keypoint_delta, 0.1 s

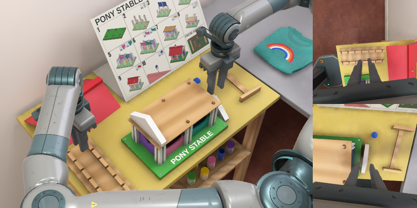R 195 1073 943, 1 100 0, 81 0 59, 33. L -216 996 666, 0 100 0, -71 0 70, 20. Base. Camera 1908, 0 78 63, 100 0 0

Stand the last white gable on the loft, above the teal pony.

R501528500500500501500500501 L500500500 B500500500
